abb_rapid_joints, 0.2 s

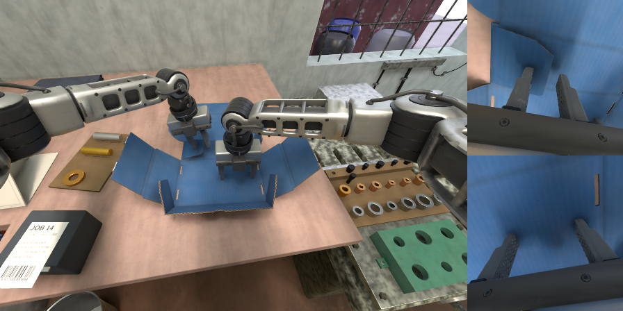R joints 77 13 -97 83 -102 78 -112, 444 -11 15, 1 0 -100, 6 -100 0, 75. L joints 78 24 -92 66 -89 71 -134, 545 101 37, 1 -20 -98, 7 -98 20, 32. Torso joints 449. Base. Head 0 49. Camera 116 0 469, 66 0 -75, 0 -100 0
T_ROB_R: MoveAbsJ [76.9,13.5,-97.1,83.2,-102.3,78.3,-111.8], vmax, fine, tool0;
T_ROB_R: g_MoveTo 75.0;
T_ROB_L: MoveAbsJ [78.1,23.6,-91.6,66.2,-89.2,71.4,-134.4], vmax, fine, tool0;
T_ROB_L: g_MoveTo 31.8;
Set_torso [448.7];
Set_base [0.0,0.0,0.0];
Set_head [0.0,48.7];

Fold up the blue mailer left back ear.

T_ROB_R: MoveAbsJ [75.6,13.3,-98.0,82.4,-102.8,77.1,-112.3], vmax, fine, tool0;
T_ROB_R: g_MoveTo 75.5;
T_ROB_L: MoveAbsJ [78.3,22.7,-92.0,64.8,-89.4,72.2,-134.7], vmax, fine, tool0;
T_ROB_L: g_MoveTo 34.8;
Set_base [0.0,-0.1,0.0];
